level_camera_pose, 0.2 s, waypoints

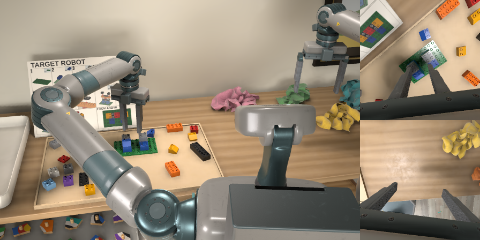R 482 599 1205, 0 100 0, 100 0 -5, 128. L -172 764 1202, 0 100 0, 95 0 -31, 46. Base. Camera 859, 0 52 86, 100 -1 0
R620650551500600500600500495128 L457691551500600500595500469046 B500500500

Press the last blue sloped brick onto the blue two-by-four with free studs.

L462691557500600501579501439046
